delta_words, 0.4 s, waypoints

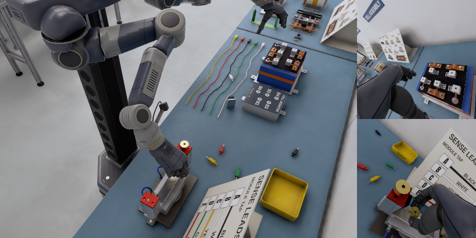R -17 790 456, -1 100 0, 87 1 -50, 19, tips 15 29 124, 24 63 125, 6 63 126, -10 43 56, -22 42 51. L 392 671 1070, 7 100 -4, -95 6 -30, 96, tips 15 12 123, 21 -106 124, 4 -106 125, -13 -107 122, -28 -104 102. Base. Camera 902, 0 76 64, 100 1 0

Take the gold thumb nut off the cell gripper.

R left 1 down 25 away 2 tipaway 0 close 15t502523492i498489496m500488495r500500500l500500500 L away 2 B500500500
